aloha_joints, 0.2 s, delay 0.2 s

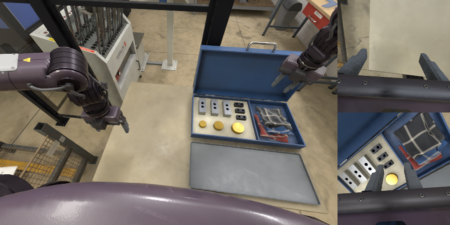R joints 118 51 -121 76 -78 15 -36, 581 -390 241, 15 0 -99, -52 -85 -8, 38. L joints 126 64 -130 133 -75 6 -21, 351 254 167, 0 0 -100, 7 -100 0, 100. Torso joints 768. Base. Head 7 56. Camera 127 8 647, 56 7 -83, 12 -99 0
[2.194, 1.114, -2.265, 2.325, -1.303, 0.101, -0.372, 0.91, 2.055, 0.896, -2.109, 1.325, -1.355, 0.266, -0.620, 0.35, 0.768, 0.000, 0.000, 0.000, 0.121, 0.969]

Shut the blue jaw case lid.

[2.192, 1.114, -2.266, 2.323, -1.301, 0.099, -0.373, 0.91, 2.149, 0.849, -2.121, 1.327, -1.352, 0.292, -0.306, 0.38, 0.769, 0.000, 0.000, 0.000, 0.120, 0.969]
